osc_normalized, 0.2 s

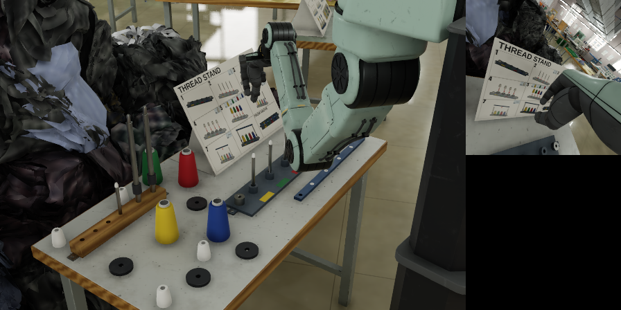R 679 -367 1006, 6 -3 -100, 90 -42 7, 9, tips 19 36 148, 21 77 150, 8 52 88, -13 49 79. Camera -336 761 1695, 60 -62 -51, -72 -69 -1

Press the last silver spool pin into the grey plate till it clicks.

[0.219, 0.179, 0.102, 0.001, -0.008, -0.182, 0.84, 0.000, 0.000, 0.000, 0.001, -0.007, 0.003, 0.000, -0.001, 0.007, 0.000, 0.000, 0.000]
